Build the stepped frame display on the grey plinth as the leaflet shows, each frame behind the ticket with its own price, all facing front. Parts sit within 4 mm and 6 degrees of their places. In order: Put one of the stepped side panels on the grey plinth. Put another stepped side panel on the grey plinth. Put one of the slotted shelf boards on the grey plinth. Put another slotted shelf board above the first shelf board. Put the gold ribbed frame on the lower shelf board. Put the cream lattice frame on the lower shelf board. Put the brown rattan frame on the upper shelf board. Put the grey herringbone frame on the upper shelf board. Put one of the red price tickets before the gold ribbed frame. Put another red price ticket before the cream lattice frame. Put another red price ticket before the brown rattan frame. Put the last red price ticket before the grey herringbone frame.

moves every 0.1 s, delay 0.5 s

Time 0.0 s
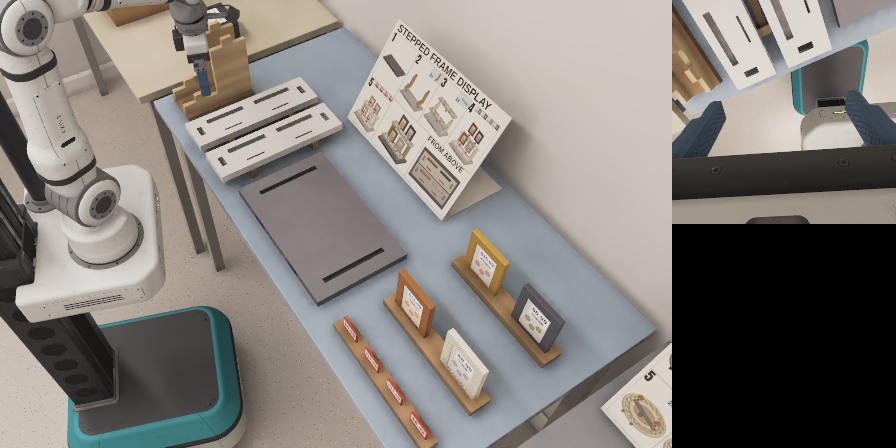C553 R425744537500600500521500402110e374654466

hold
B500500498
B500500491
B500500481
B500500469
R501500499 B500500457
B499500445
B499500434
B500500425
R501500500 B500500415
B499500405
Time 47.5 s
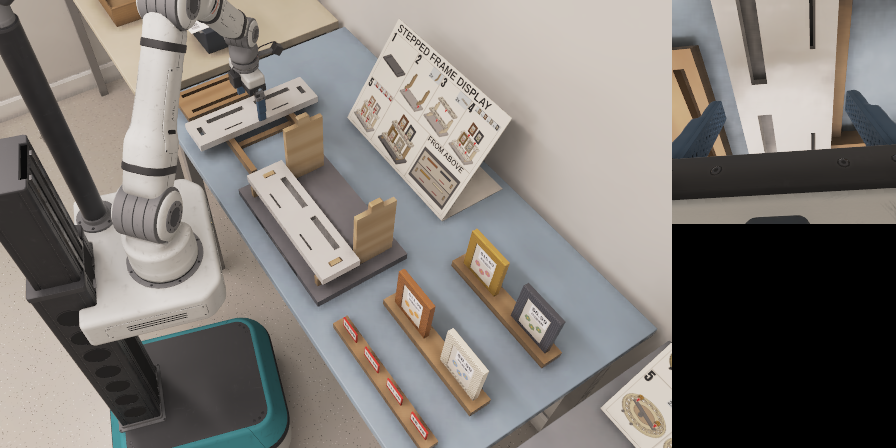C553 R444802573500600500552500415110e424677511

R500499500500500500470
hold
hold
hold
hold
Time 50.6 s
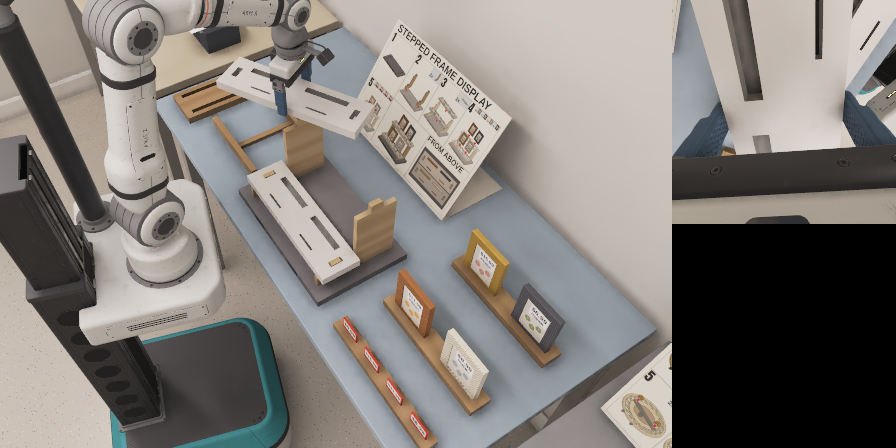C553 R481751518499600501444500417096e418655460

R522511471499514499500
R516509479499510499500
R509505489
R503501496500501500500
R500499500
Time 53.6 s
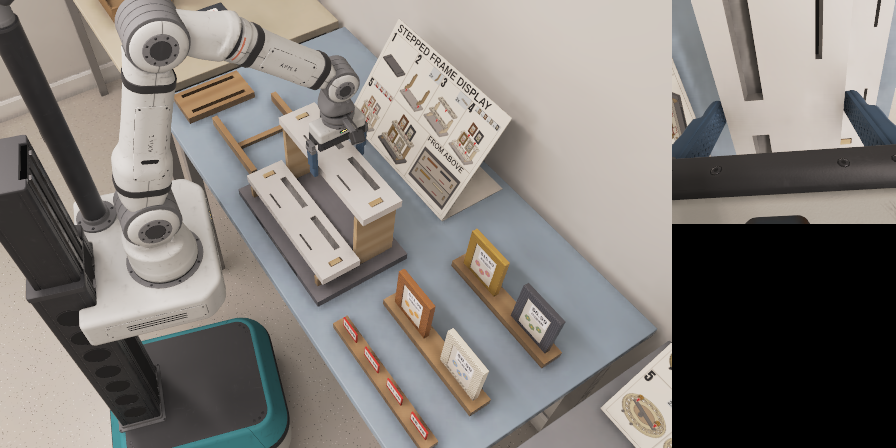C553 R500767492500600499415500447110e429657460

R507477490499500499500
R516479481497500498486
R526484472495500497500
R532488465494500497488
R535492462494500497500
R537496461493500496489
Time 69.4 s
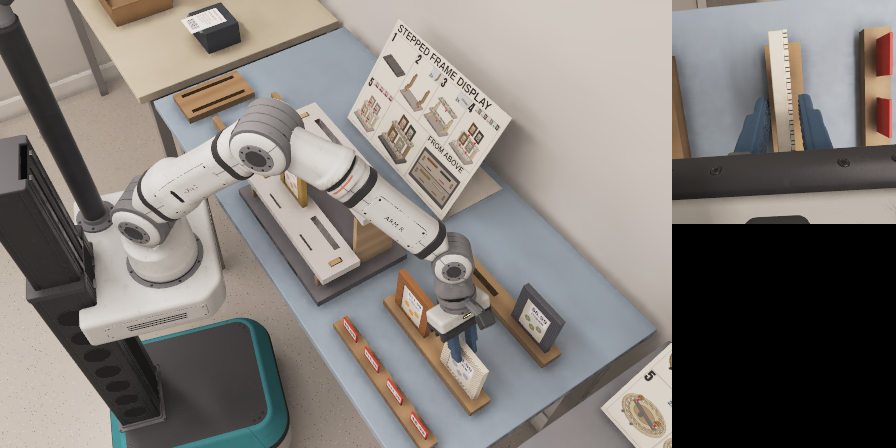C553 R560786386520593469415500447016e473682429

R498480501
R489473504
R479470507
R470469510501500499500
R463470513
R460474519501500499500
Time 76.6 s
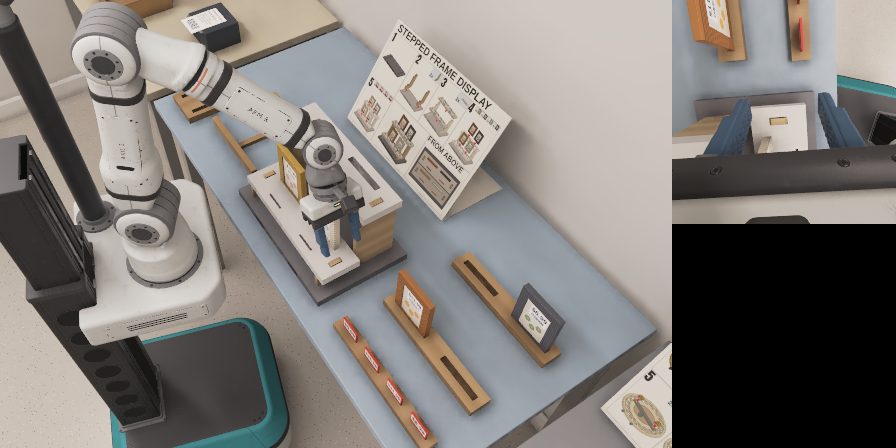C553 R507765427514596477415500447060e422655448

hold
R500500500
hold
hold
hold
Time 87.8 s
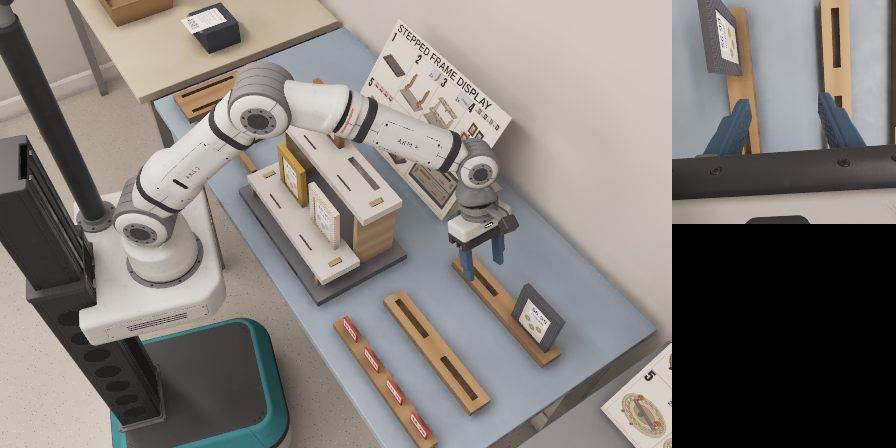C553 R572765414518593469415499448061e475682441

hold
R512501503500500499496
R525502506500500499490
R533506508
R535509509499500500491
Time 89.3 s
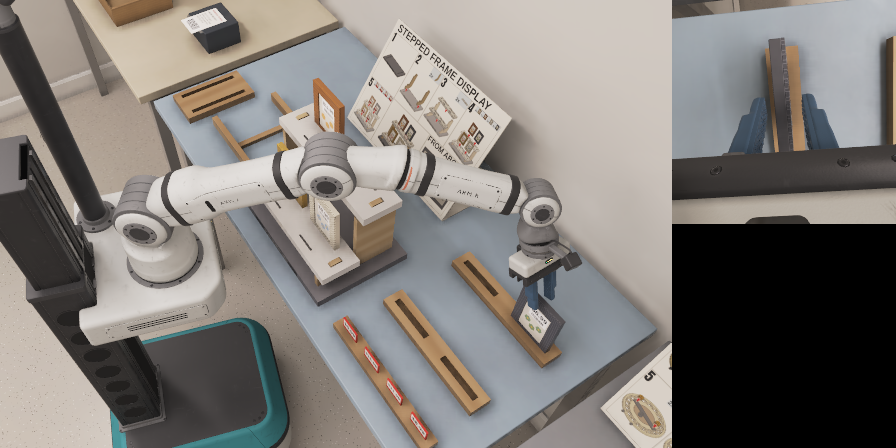C553 R600783411520593468415500448030e497713440

hold
R500500500
hold
hold
hold
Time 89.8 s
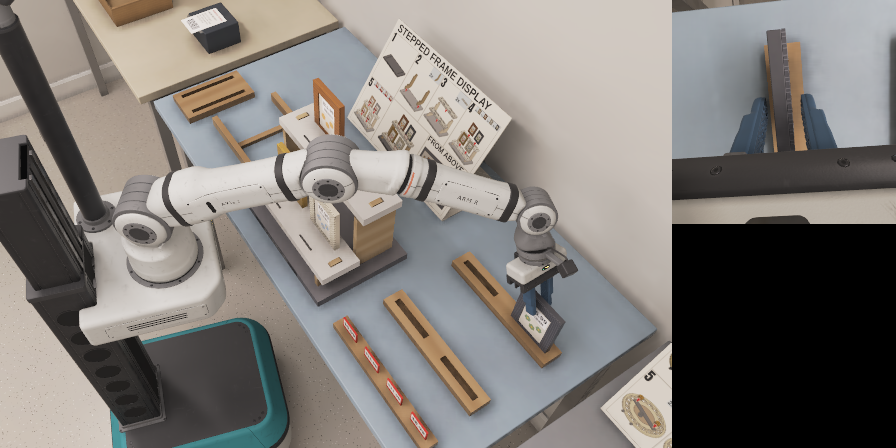C553 R600786411520593468415501448028e497713440

R500498500
R500488500
R498475502
R491463508
R482459515
R476459520501500500500
R472462523
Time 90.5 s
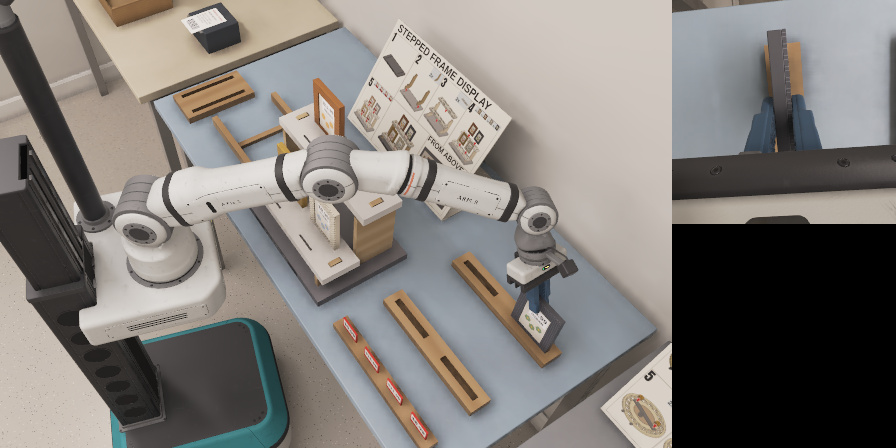C553 R600785411520593468415500448014e497713440

R470465526501500500500
R468467528501500500500
R467469528502500500500
R466471527
R465472527501500500500
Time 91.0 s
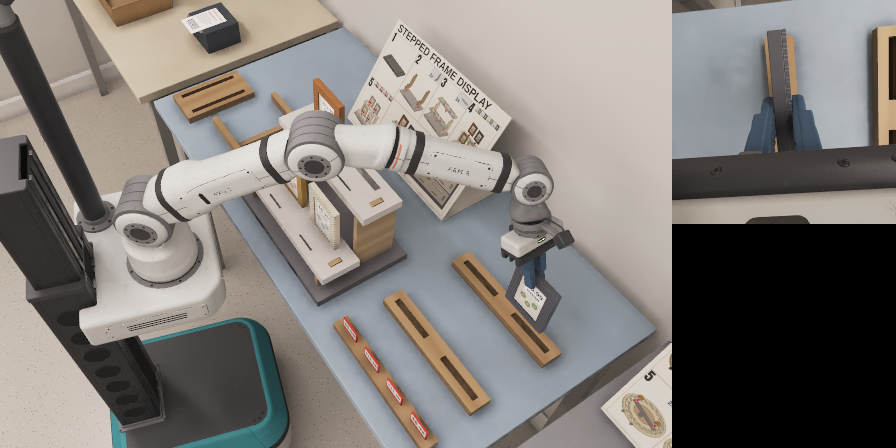C553 R592767418520593469415501448014e487695444

R465472528501500499500
R464473528
R463474528502500500500
R462476528
R461477527501500500500
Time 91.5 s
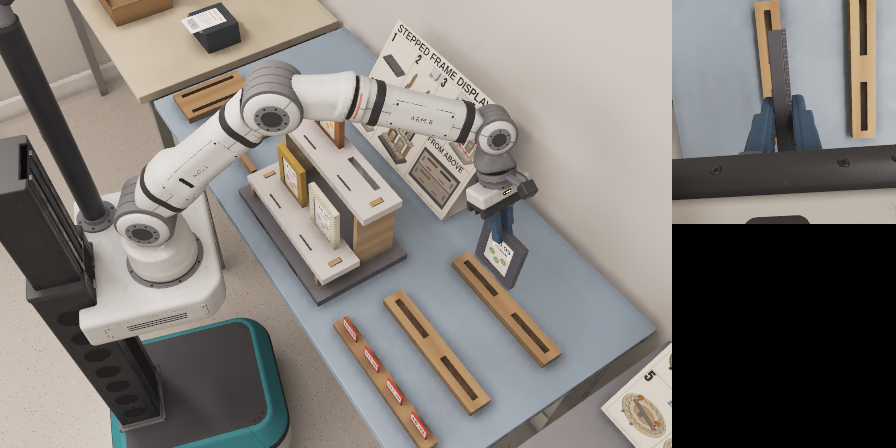C553 R574750433521593471415503447014e468676450

R461479527501500500500
R460481527502500500500
R458486527
R456489527501500500500
R456493527502500500500
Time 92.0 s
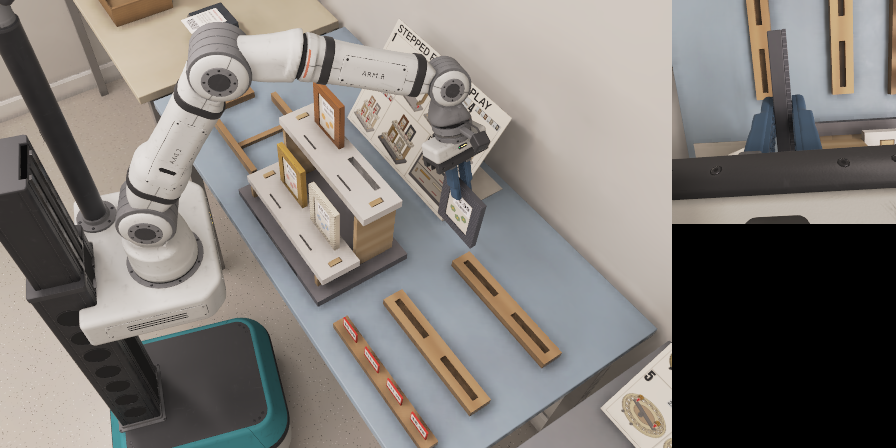C553 R554736448522594473415505447014e448663454

R456496526
R456500526501500500500
R457503525501500499500
R464504520
R474504514501500500500
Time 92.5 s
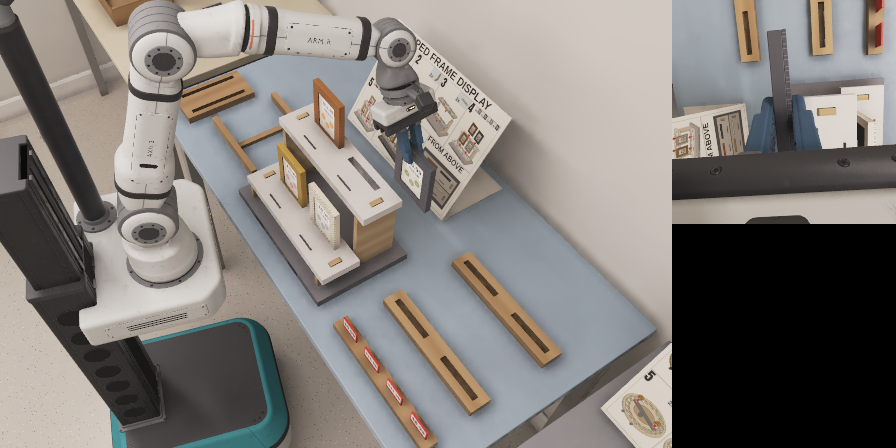C553 R529728464523594476415507447014e427656455

R487503507501500501500
hold
hold
hold
R510504507
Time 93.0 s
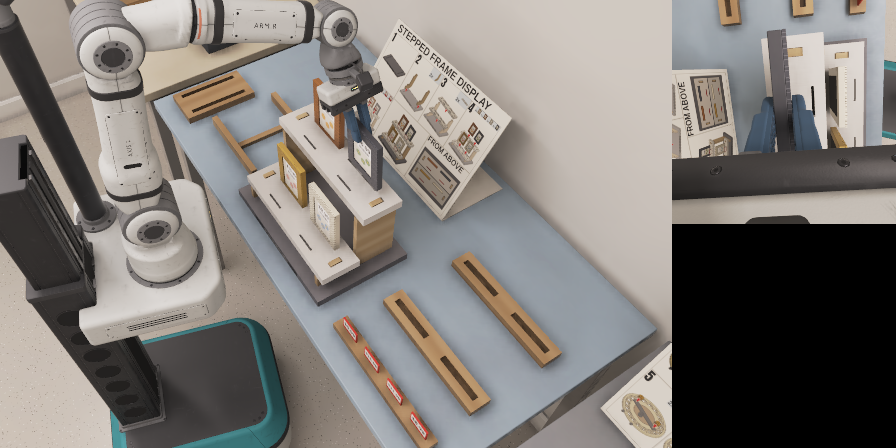C553 R510729475524594477415509447014e411654452

R518508512
R515509509
R505505503
R498503499
R498504499
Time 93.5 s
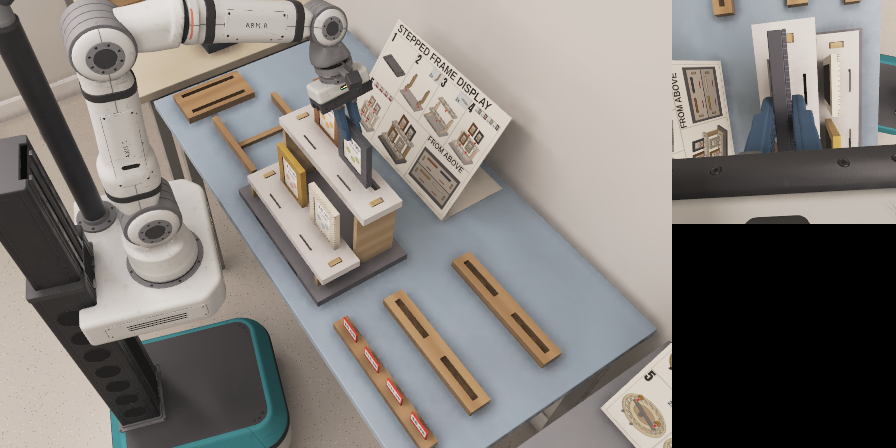C553 R509730477524595478415509448014e412654453

R499503499
R497501499
R497502498
R499501498500500501500
R502501499498501502500
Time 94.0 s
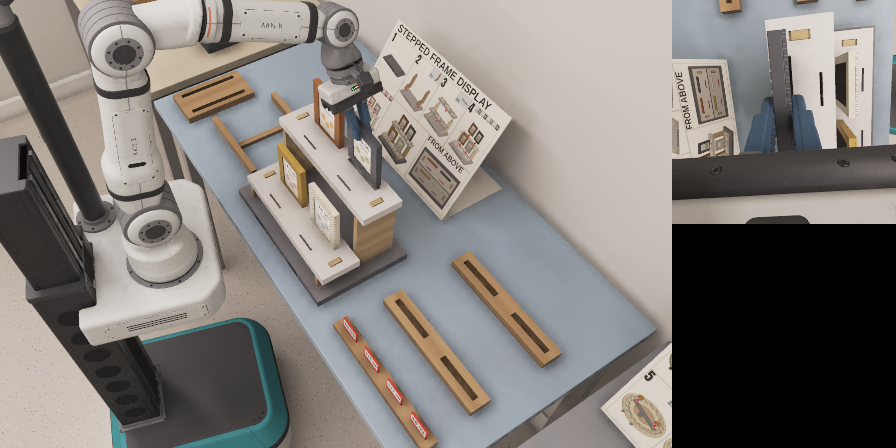C553 R513734479524595478415509448014e417654454

R504502500497501503500
R504503502496500503500
R503503504495500502500
R502502504
hold
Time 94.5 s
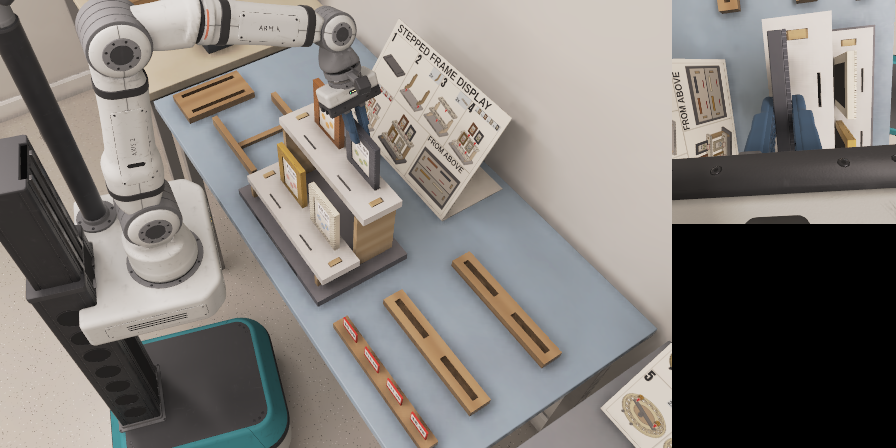C553 R512735478523595478415509448014e417655455

R500499500500500499500
hold
hold
R500502502498500499500
R500504504497500499500
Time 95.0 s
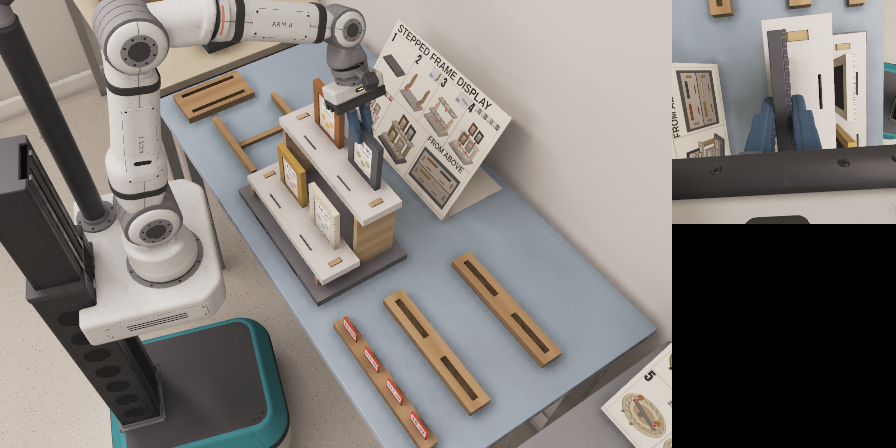C553 R514737480519594471415501448014e422655457

R500504504497500499500
R500503502499500500512
hold
hold
hold
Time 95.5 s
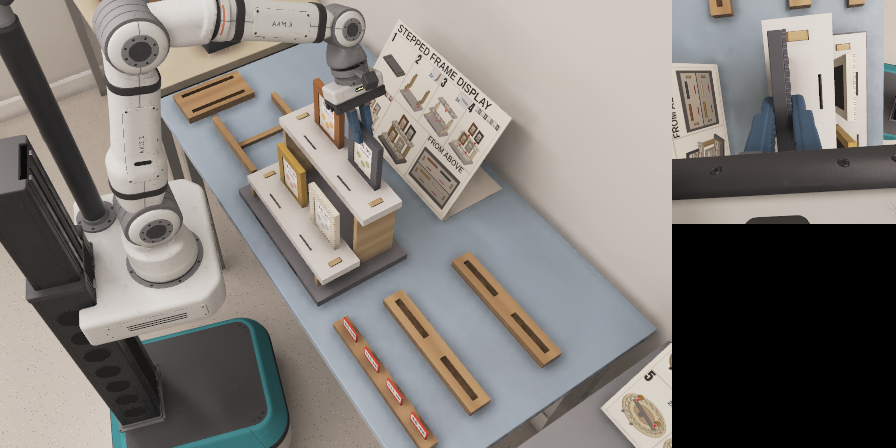C553 R514737480520593470415501448014e422655458

R500500500
hold
R500498500
R500487500
R500476499500499500510
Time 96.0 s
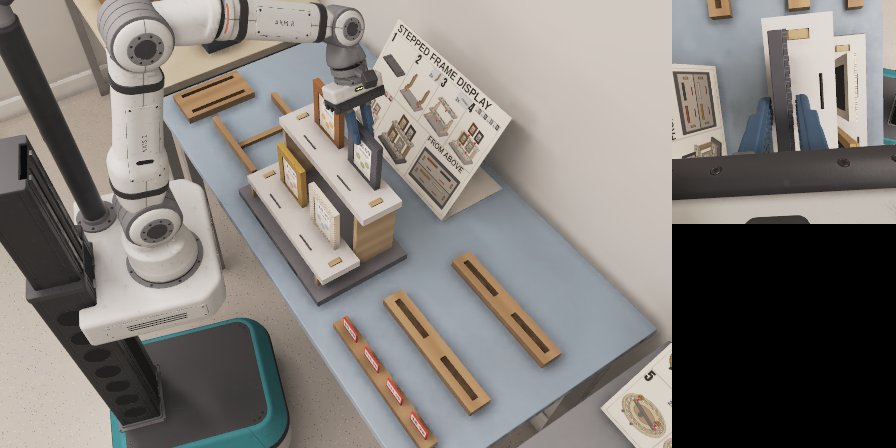C553 R514738481520593468415500448026e423656458

R501472494500494501500
R502475488500489501523
R503480483500486502500
R504483481500483502516
R505489478501482502500
R505495474501482502507
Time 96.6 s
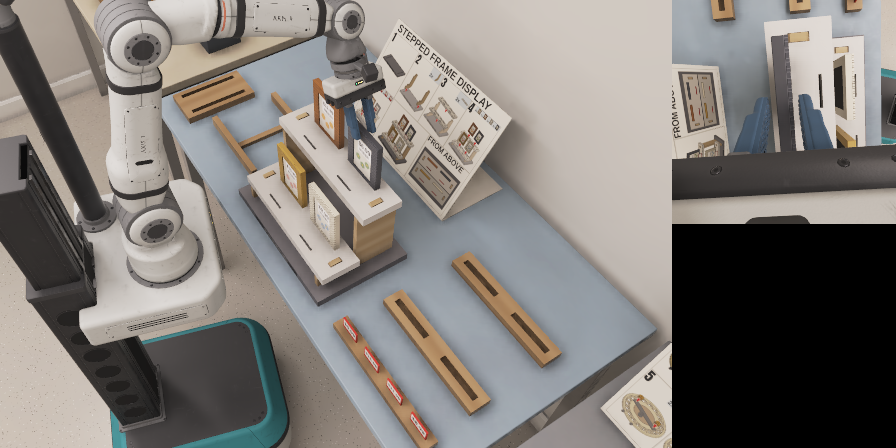C553 R514731481521593469416500446032e420655457

R506500470500482502500
R506505467500481502503
R506509465500481502500
R506511462500482502500
R507514460500482502500
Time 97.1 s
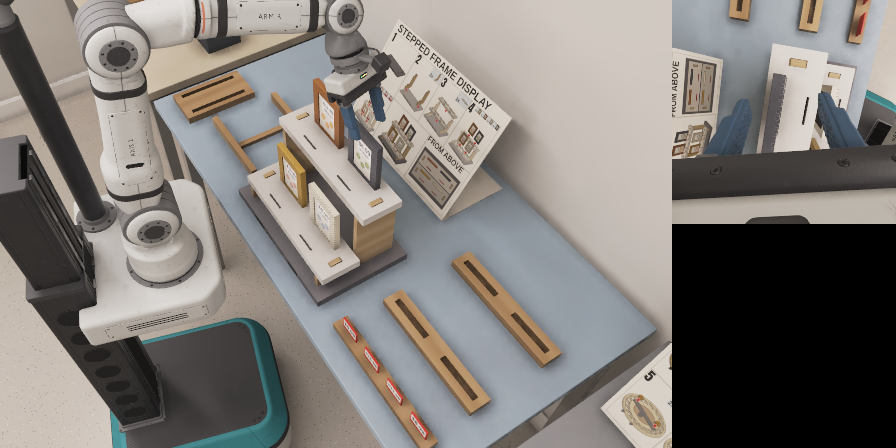C553 R516723470526594477435499424064e413654452

R507516458500482502500
R506518457500482502500
R506520457500481502500
R505522457500481503500
R504523458500482503500
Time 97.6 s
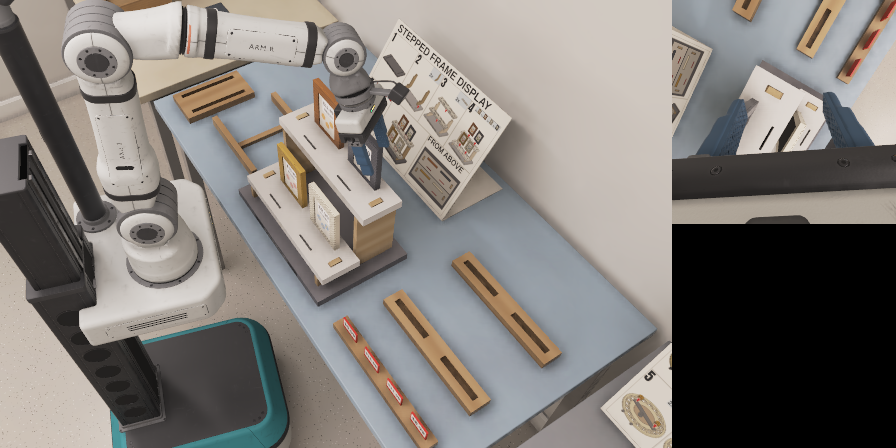C553 R519727451528595487466497406069e412654450

R503524459500482502500
R502525459500481502500
R502526460500481502500
R501528460500482502500
R499529461500482502500
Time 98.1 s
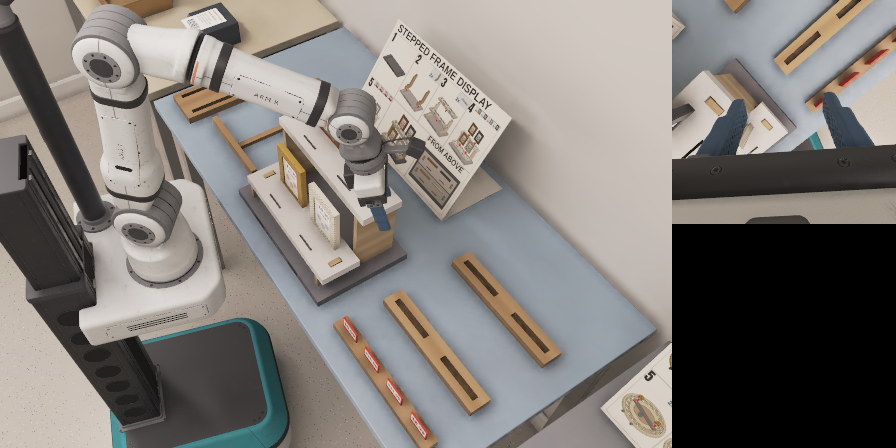C553 R522738428526596498500498400069e420655446

R498529463500482502500
R498525470499485501500
R499518479499490501500
R499509489499495501500
R499503497500498500500
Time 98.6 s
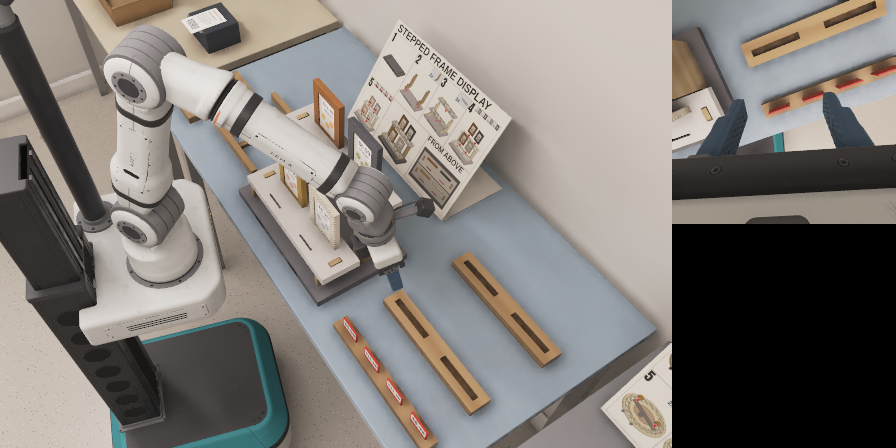C553 R523752405521597507534500406069e434659436

hold
hold
B499500500
B493500500
B484500500
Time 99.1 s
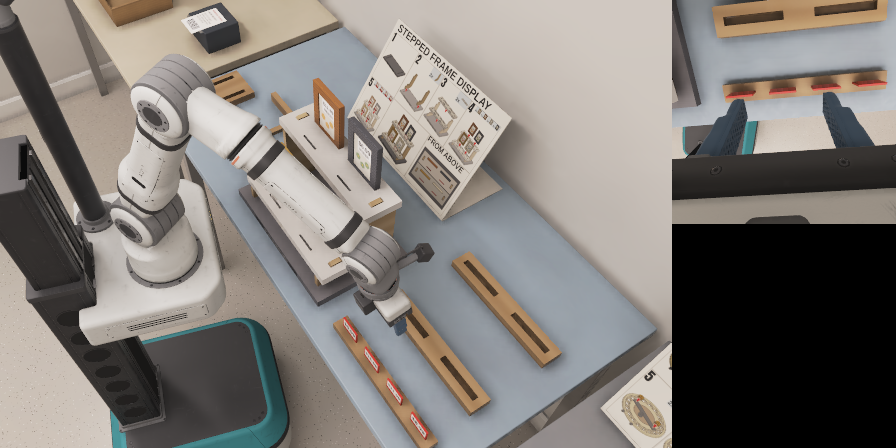C553 R523762394517598511552501415069e441662429

R498499499 B480500500
B485500500
hold
hold
hold
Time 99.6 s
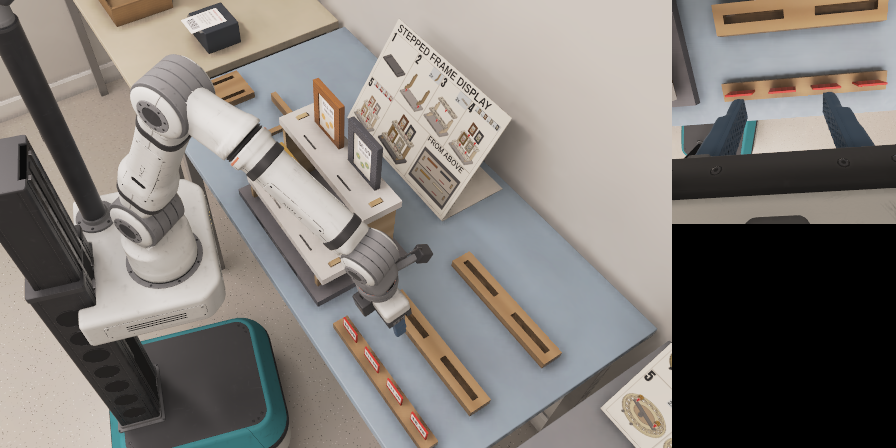C553 R521762393517598511552500415069e437662428

hold
hold
hold
R500501500
R500506500e500506500
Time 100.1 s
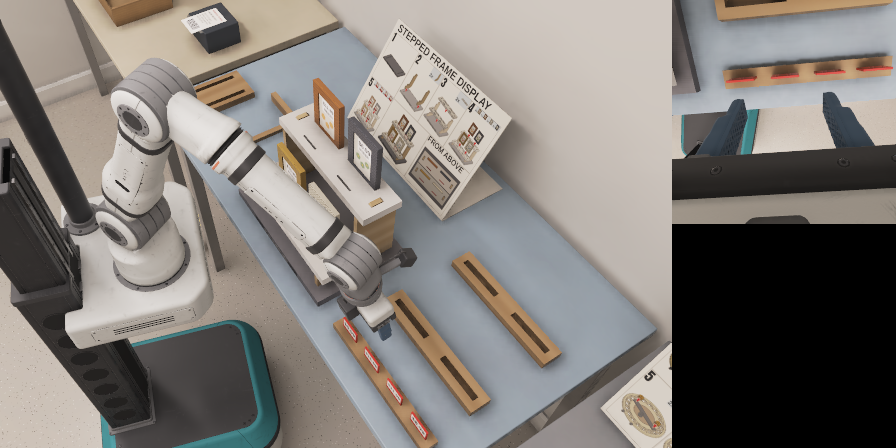C553 R516762392518598511552500415069e434662427

R500513500e500514500
R500519500e500520500
R500524500e501522499
R500527500e502522499
R500524500e501521499
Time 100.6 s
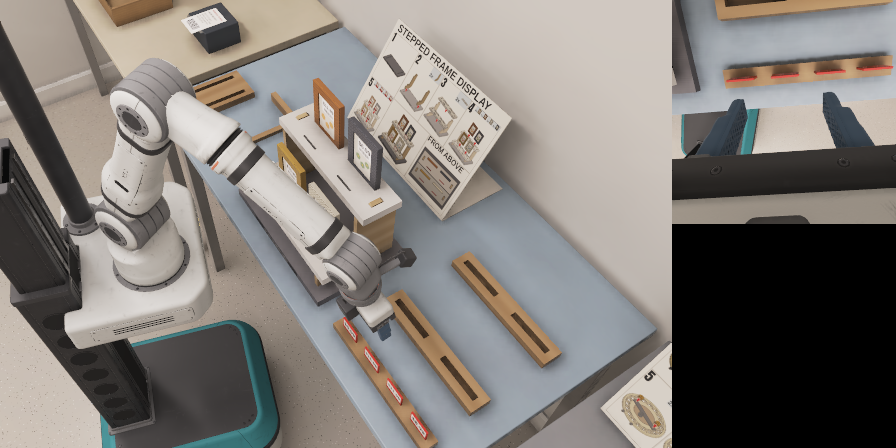C553 R516763392518598511552500415069e434663427

R500520500e500520500
R500519500e500520500
R500519500e500520500
R500519500e499520500
R499519500e499520500
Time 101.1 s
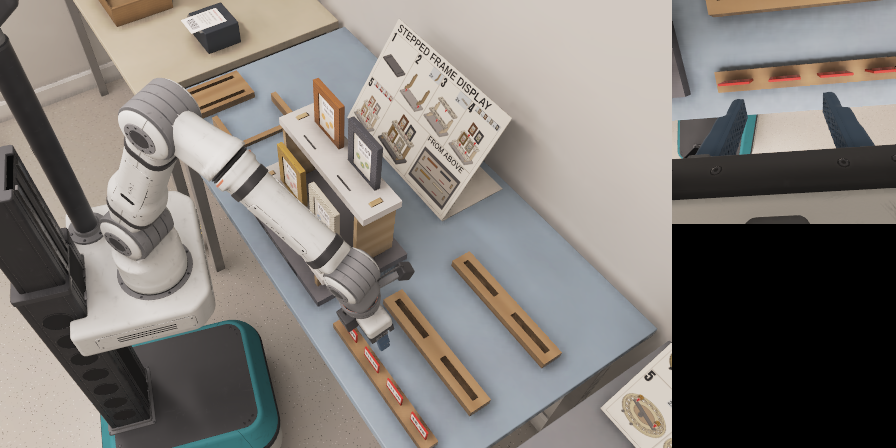C553 R516775392518598511552500415069e434675427

R500520500e500520500
R500520500e500520500
R500518500e499520501
R500512500e497518502
R500505500e498510501
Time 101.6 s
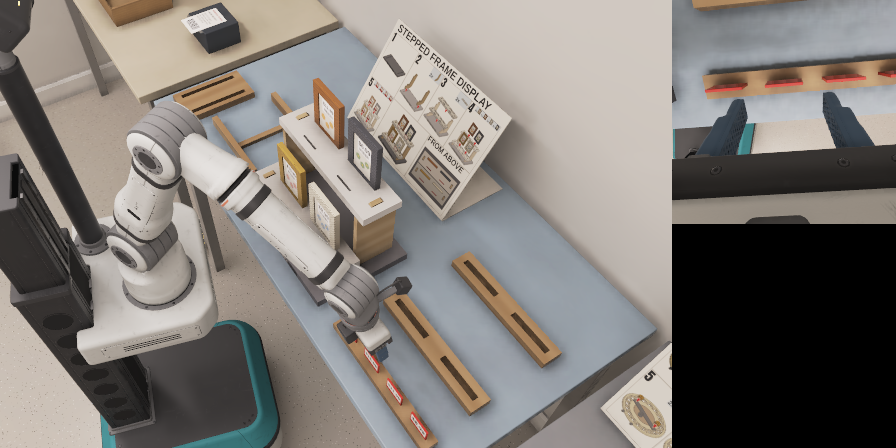C553 R516786392518598511552500415069e434685427

hold
hold
hold
hold
R500510501
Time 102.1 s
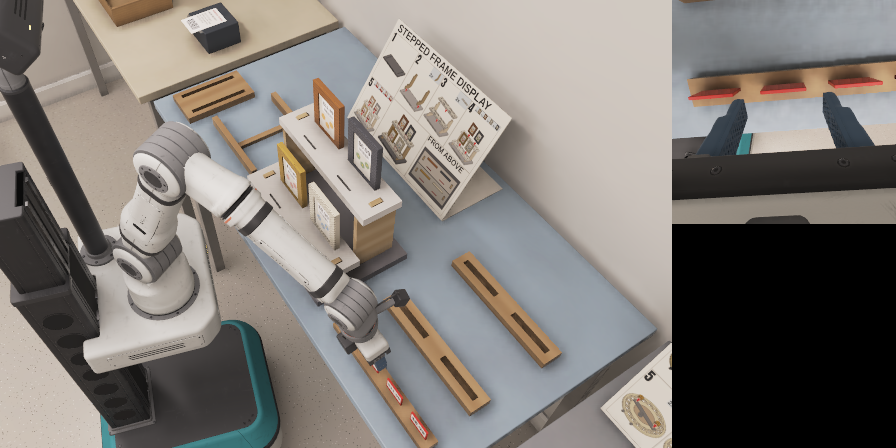C553 R516795392518598511552500415069e433695427

R501519502500500500497
R503522502
R504520502
R503517502
R502514502
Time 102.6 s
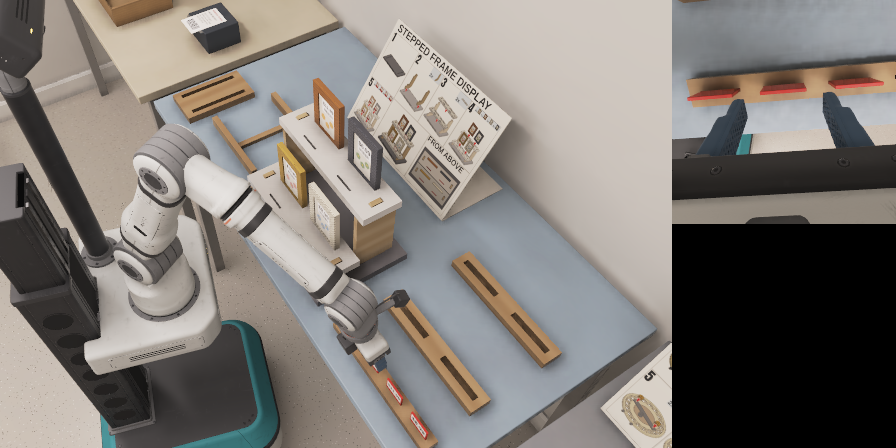C553 R516796392518598511552500415069e434695427

R501508501
hold
R500500500499500500497
R500499500499500500469
hold
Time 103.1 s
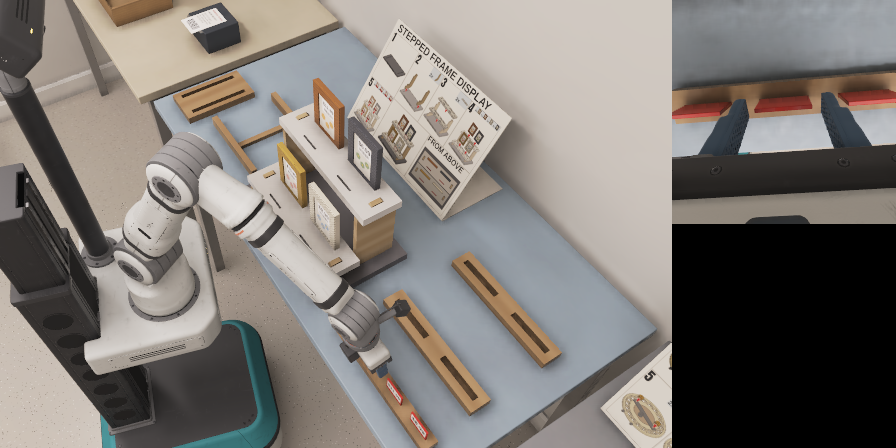C553 R517807393518598511552501415066e439697425

R500500500
hold
R500498500
R500487500
R499473502
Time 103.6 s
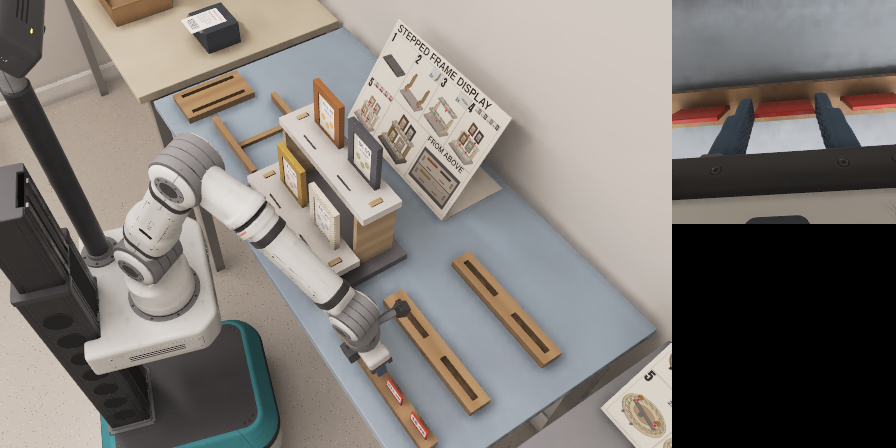C553 R517807393518598511552500415049e439697425

R495462510
R490458518501500500500
R485460527
R482466535502500500500
R480473540
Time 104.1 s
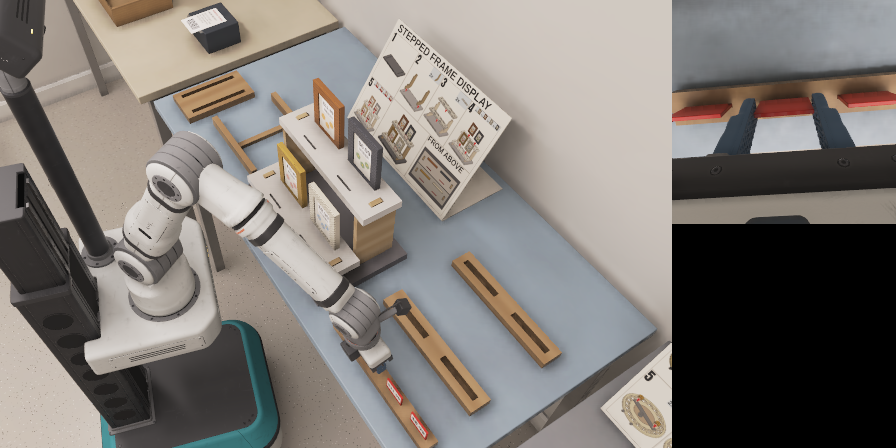C553 R517801393518598510552500415049e437696427

R479478542
R478483544502500499500
R477488546
R477493547502499500500
R478497548503499500500
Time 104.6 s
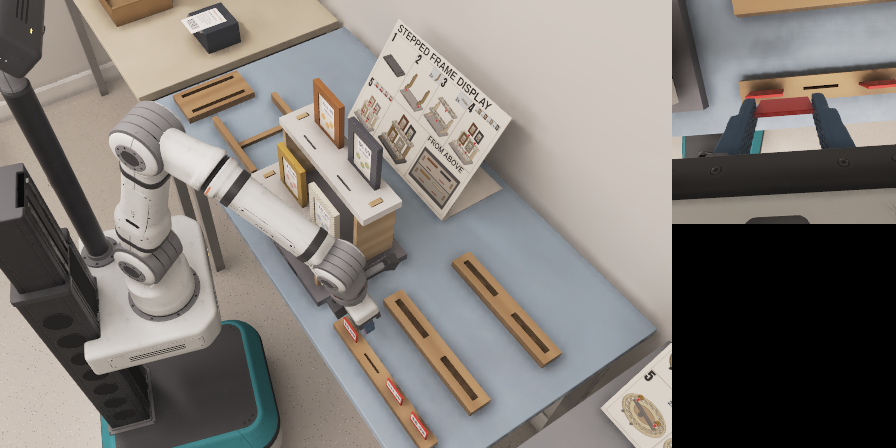C553 R508780411518598512552501415049e420689438

R478501548503500499500
R478504548503500499500
R478508548
R479511548503499500500
R479511548504499499500
